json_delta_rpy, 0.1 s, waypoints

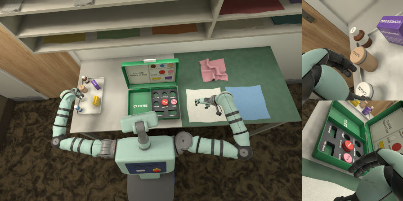R 367 -379 182, 0 0 -100, 46 89 0, 48, tips 13 9 104, 18 69 106, 3 70 105. L 548 522 115, 0 0 -100, -94 -35 0, 49, tips 13 -9 105, 18 -71 105, 3 -70 105. Base. Camera -11 -97 1209, 40 5 -92, -4 -100 -7

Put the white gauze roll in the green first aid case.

{"right": {"position": {"x": 0.2, "y": 0.0, "z": -0.1}, "rotation": {"roll": 0.1, "pitch": 0.1, "yaw": -0.2}, "thumb": {"thumb_x": 0.1, "thumb_y": -0.2, "thumb_z": 0.0}, "index": {"index_x": 0.0, "index_y": 0.1, "index_z": 0.0}, "middle": {"middle_x": 0.0, "middle_y": 0.1, "middle_z": 0.0}}, "left": {"position": {"x": 3.3, "y": 16.6, "z": -6.7}, "rotation": {"roll": 0.0, "pitch": 0.1, "yaw": 1.0}, "grip": 0.62, "thumb": {"thumb_x": 0.1, "thumb_y": 0.3, "thumb_z": 0.0}, "index": {"index_x": 0.0, "index_y": -0.2, "index_z": 0.0}, "middle": {"middle_x": -0.1, "middle_y": 0.3, "middle_z": 0.0}}, "base": {"forward": 0.4, "left": -0.8, "turn_left": 0.0}}
